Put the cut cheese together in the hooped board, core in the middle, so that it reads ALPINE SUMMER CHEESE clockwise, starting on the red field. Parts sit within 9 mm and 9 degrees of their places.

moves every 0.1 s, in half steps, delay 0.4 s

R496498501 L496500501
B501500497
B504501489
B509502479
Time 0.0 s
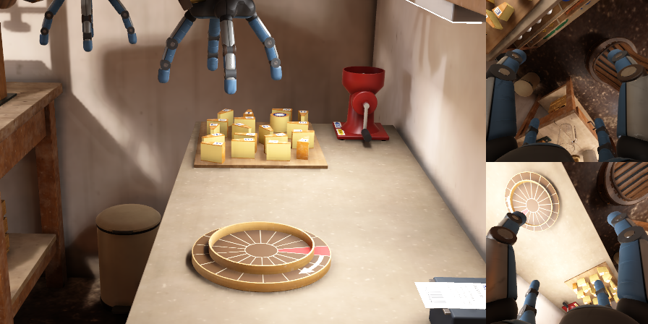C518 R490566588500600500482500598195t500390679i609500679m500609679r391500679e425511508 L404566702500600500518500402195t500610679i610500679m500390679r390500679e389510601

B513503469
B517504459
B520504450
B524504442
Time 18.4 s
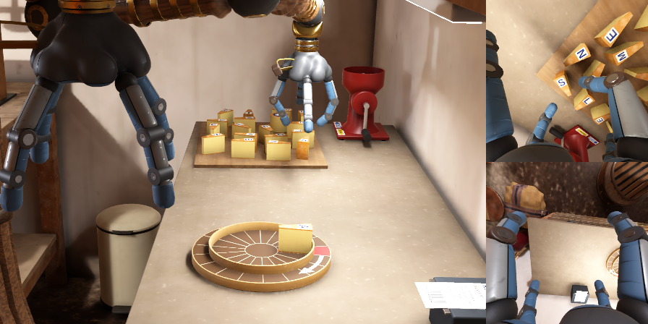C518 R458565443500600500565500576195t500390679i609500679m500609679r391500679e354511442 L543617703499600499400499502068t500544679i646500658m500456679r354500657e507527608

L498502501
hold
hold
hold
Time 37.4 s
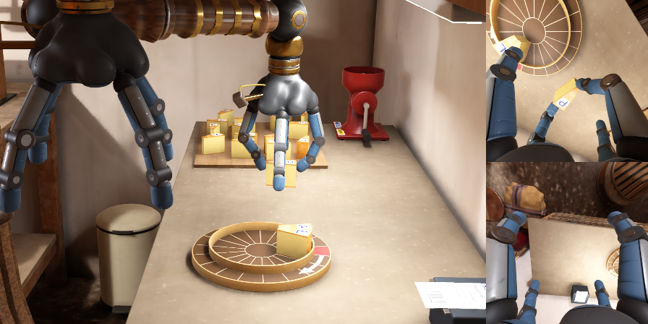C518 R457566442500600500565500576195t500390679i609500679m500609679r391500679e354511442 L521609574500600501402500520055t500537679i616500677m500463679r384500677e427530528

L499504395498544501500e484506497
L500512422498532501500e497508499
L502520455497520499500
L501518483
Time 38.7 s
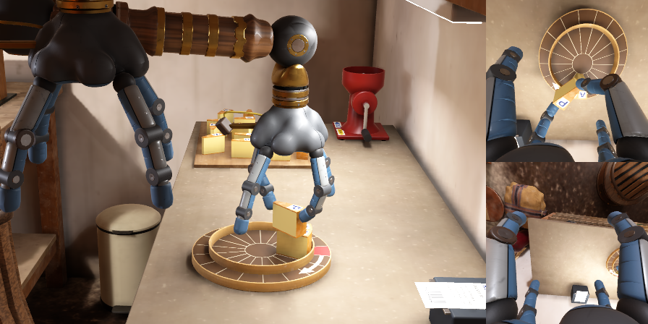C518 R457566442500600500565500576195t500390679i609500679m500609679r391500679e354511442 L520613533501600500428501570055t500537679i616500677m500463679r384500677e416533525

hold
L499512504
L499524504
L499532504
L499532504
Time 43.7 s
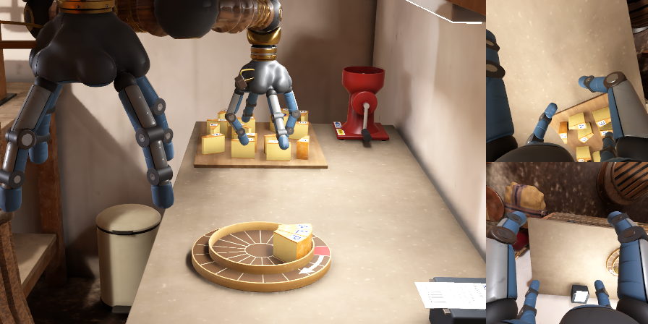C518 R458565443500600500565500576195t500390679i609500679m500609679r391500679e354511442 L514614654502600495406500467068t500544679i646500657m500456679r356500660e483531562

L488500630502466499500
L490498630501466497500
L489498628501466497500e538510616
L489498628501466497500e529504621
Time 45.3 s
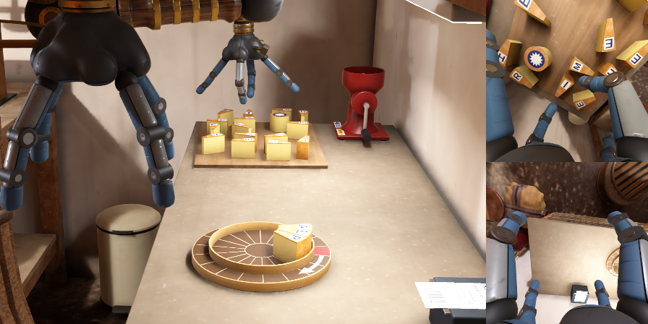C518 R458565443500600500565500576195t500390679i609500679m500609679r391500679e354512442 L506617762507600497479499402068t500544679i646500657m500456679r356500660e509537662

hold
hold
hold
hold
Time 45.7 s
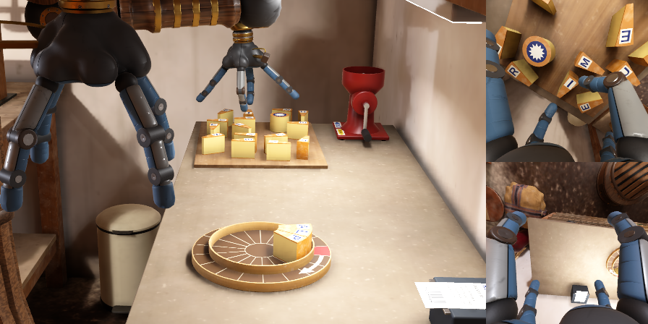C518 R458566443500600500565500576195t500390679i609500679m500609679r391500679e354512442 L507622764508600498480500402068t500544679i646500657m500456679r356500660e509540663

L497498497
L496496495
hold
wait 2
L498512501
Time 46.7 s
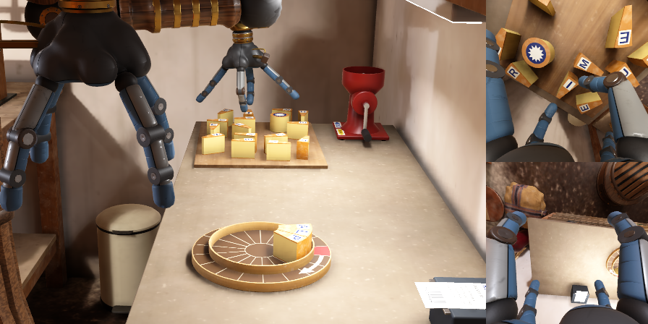C518 R458565443500600500565500576195t500390679i609500679m500609679r391500679e354512442 L507624763508600498480500402068t500544679i646500657m500456679r356500660e509541662

L499508498
L497502499
hold
hold
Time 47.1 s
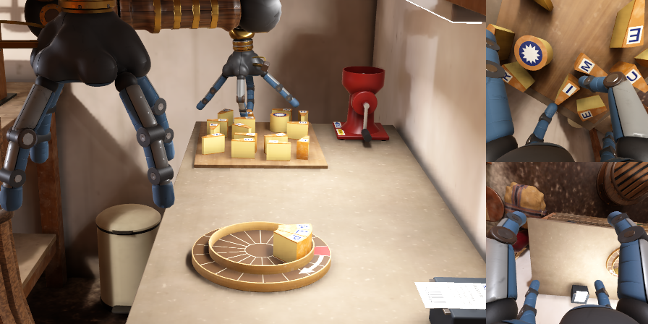C518 R458566443500600500565500576195t500390679i609500679m500609679r391500679e354511442 L507628763508600498480500402068t500544679i646500657m500456679r356500660e509543662

L498498501
Lt500497500m500503500r498500498
Lt500495500m500505500
Lt500495500m500505500
Lt500495500m500505500r497500497
Lt500495500m500505500
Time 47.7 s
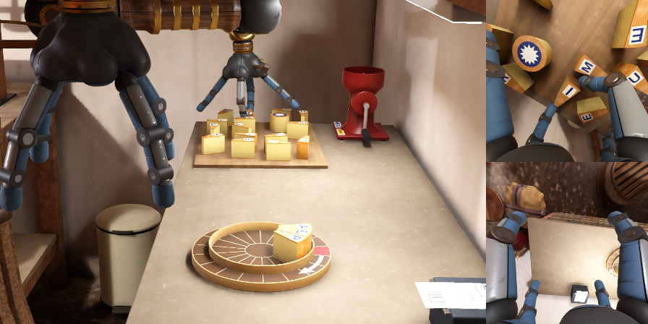C518 R458565443500600500565500576195t500390679i609500679m500609679r391500679e354511442 L507629763508600498480500402068t500544679i646500657m500456679r357500660e509543662

Lt500498499m500502499
Lt500496498i498500502m500507497r498500498
Lt500493496i494500506m500511495r502500501
L497496499t500492497i493500506m500513495r506500504
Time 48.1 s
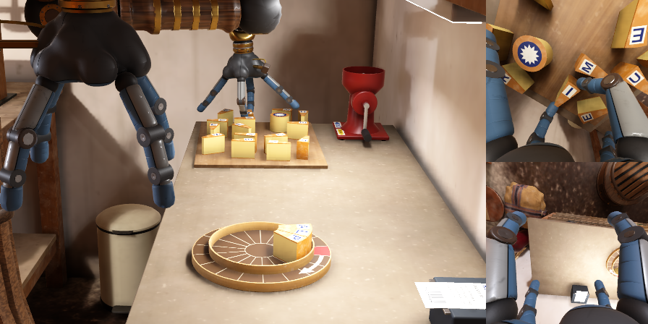C518 R458565443500600500565500576195t500390679i609500679m500609679r391500679e354511442 L507629763508600498480500402057t500538679i646500657m500461680r358500661e509543662

L496480499t500492497i492500506r506500505
L496460501i492500506r504500503
L498434501i492500506r502500501e500462494
L497418499i492500505e500456494
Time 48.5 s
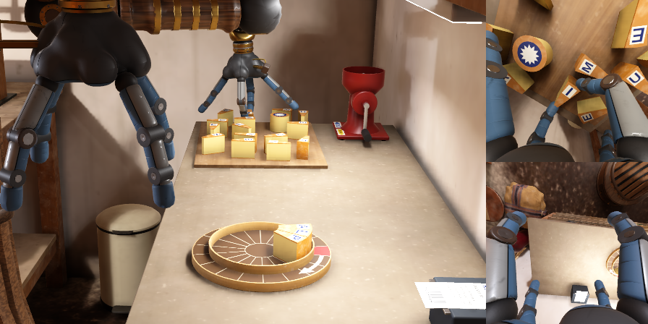C518 R458565443500600500565500576195t500390679i609500679m500609679r391500679e354511442 L507629763508600498480500402056t500537678i641500662m500462678r364500666e509543662

L498424486i492500505e501462485
L497444472500498500500i492500505r498500498e505472469
L500470437500496500500i492500505e510484436
L502488403498494501500e514492401
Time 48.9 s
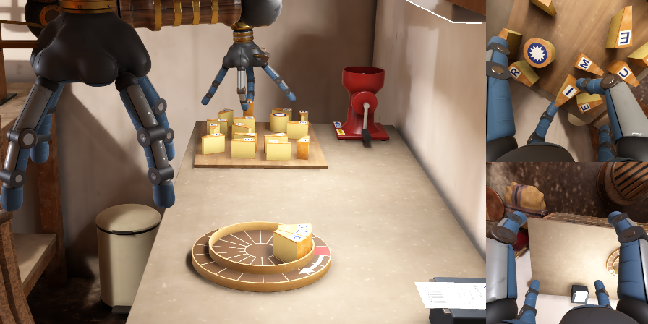C518 R458565443500600500565500576195t500390679i609500679m500609679r391500679e354511442 L507614763508600499480500402055t500537679i630500670m500463678r374500673e509536661

L503498381498490501500e511494379
L504498370500490500500e504498370
L503498368498492501500e496500367
L501498369499490503500e486496368
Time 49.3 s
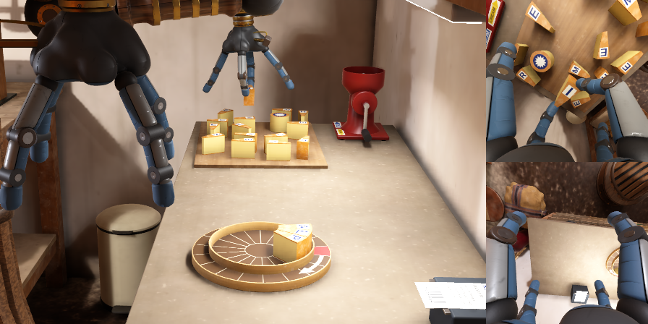C518 R458565443500600500565500576195t500390679i609500679m500609679r391500679e354511442 L507609750508600499483500401055t500537679i622500675m500463678r377500675e511532648

L501498369499490503500e476496365
L503498368498490501500e468500363
L503500368498490501500e457502365
L503498368498492501500e447500366
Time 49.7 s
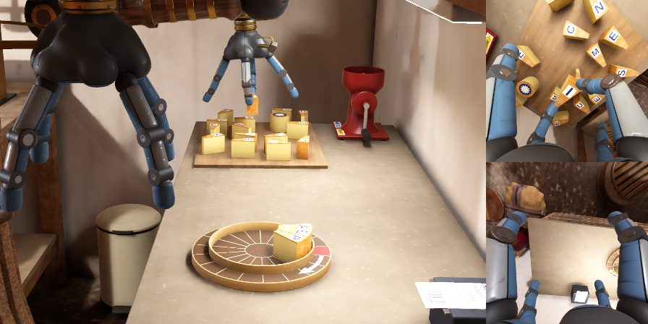C518 R458566443500600500565500576195t500390679i609500679m500609679r391500679e354511442 L509609721509600500491501400055t500537679i621500675m500463678r377500675e510530619

L503498368498492501500e437502367
L502498371498490501500e428504372
L502500371498490501500e418502378
L504498370498490501500e409504385
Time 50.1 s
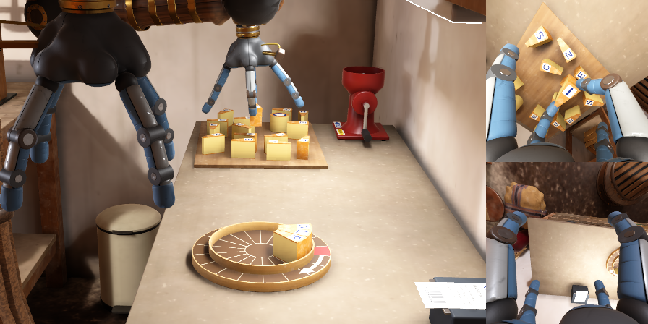C518 R458566443500600500565500576195t500390679i609500679m500609679r391500679e354511442 L510609692509600501498501400055t500537679i621500675m500463678r377500675e501530589

L504498370498492501500e400504390
L504498370498492501500e396504402
L504498370498490501500e390506410
L504498370498492501500e387506419
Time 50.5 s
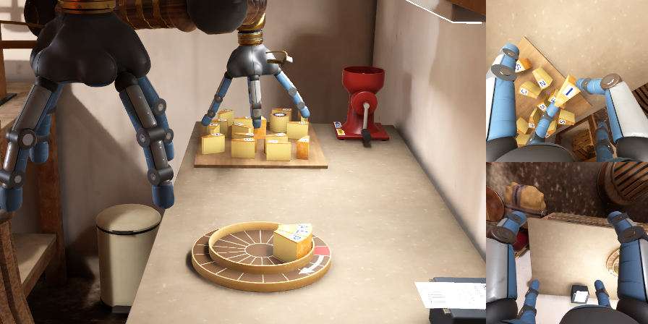C518 R458566443500600500565500576195t500390679i609500679m500609679r391500679e354511442 L511609663508600501506501400055t500537679i621500675m500463678r377500675e483530562

L504498372498492501500e389506431
L504498372498490501500e390510440
L504500372498490501500e393510449
L504500372498492501500e401508461
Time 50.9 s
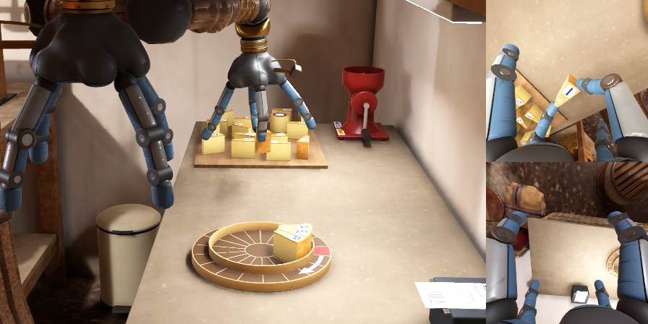C518 R458566443500600500565500576195t500390679i609500679m500609679r391500679e354511442 L512609630508600502514501401055t500537679i621500675m500463678r377500675e458531541

L505498374497492499500e408508469
L505498374497492499500e417506477
L504500372498492501500e427510482
L504500372498490501500e437510487
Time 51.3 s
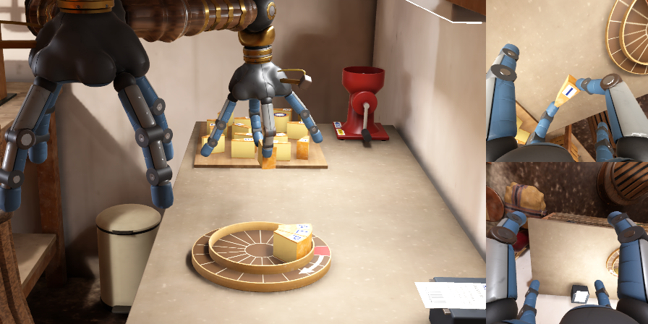C518 R457566442500600500565500576195t500390679i609500679m500609679r391500679e354511442 L513608601507600502521501402055t500537679i621500675m500463678r377500675e434533530

L507498374497490499500e449510492
L507498374497492499500e456512494
L505498374497492499500e470506497
L505500376497490499500e476508497
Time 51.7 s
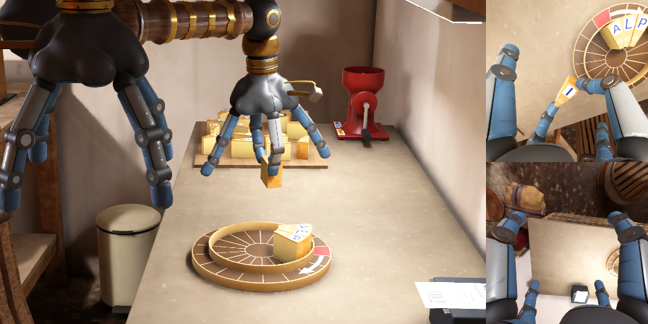C518 R457565442500600500565500576195t500390679i609500679m500609679r391500679e354510442 L514608575507600503528501404055t500537679i621500675m500463678r377500675e416535525

L507502386497492499500e491508499
L506506403498494501500e496508499
L502516436497496499500
L503520470497498499500
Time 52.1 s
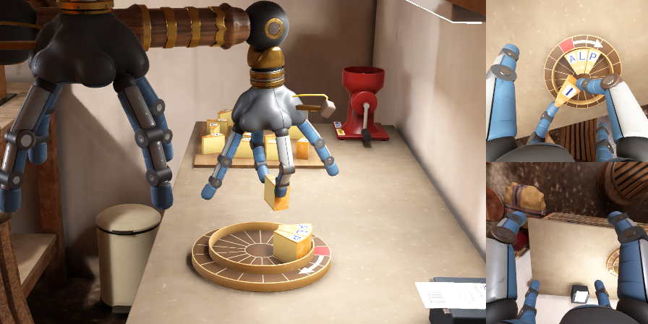C518 R457566442500600500565500576195t500390679i609500679m500609679r391500679e354511442 L515608546507600504535501406055t500537679i621500675m500463678r377500675e407537524

L502512493
L501504502
hold
hold
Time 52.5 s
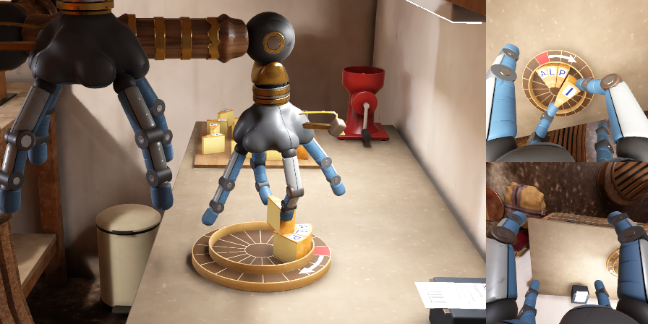C518 R457566442500600500565500576195t500390679i609500679m500609679r391500679e354511442 L515612530507600504538501407055t500537679i621500675m500463678r377500675e406539524

hold
L501498504
L502498506
L503498508
hold
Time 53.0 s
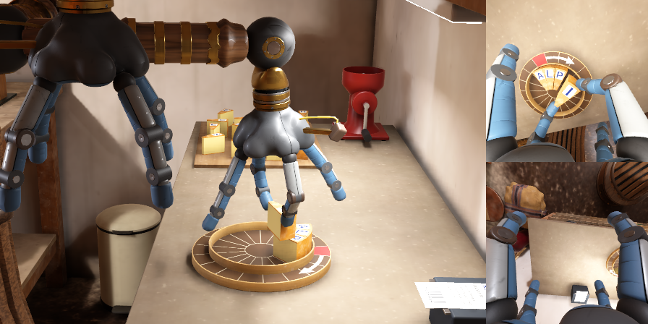C518 R457566442500600500565500576195t500390679i609500679m500609679r391500679e354511442 L516612530507600503538500407055t500537679i621500675m500463678r377500675e406540524

hold
L499502503
L499514503500498500500
L497526503
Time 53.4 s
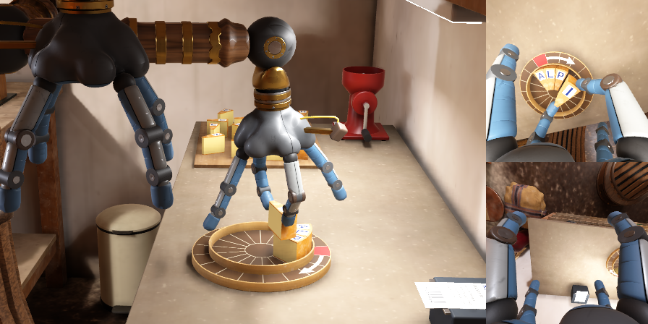C518 R457566442500600500565500576195t500390679i609500679m500609679r391500679e354511442 L516612530507600503538500407055t500537679i621500675m500463678r377500675e406540524

L497532503
L499532503e504516501
L501530504
L502530506
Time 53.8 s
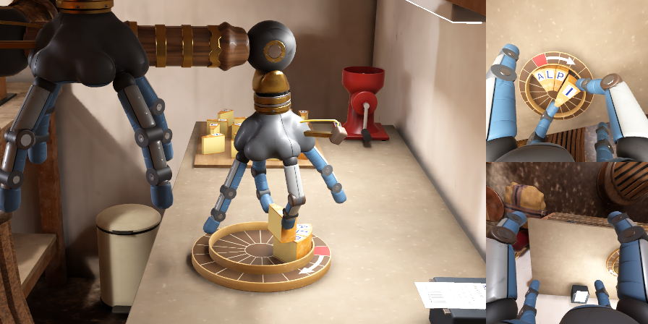C518 R457566442500600500565500576195t500390679i609500679m500609679r391500679e354511442 L516616530507600503539500408055t500537679i621500675m500463678r377500675e406542524

L501528504
L503520501
L501514504
L499510504
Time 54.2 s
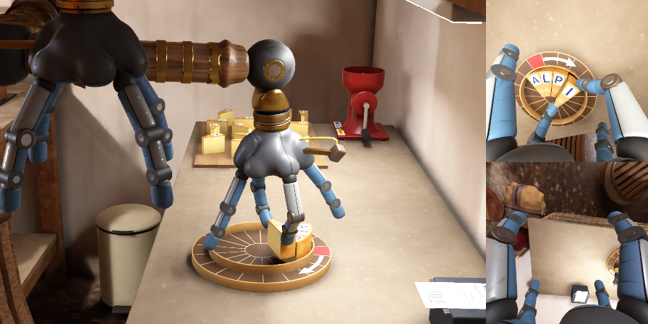C518 R457566442500600500565500576195t500390679i609500679m500609679r391500679e354510442 L516623531507600504539500408055t500537679i621500675m500463678r377500675e407546524

hold
hold
hold
hold
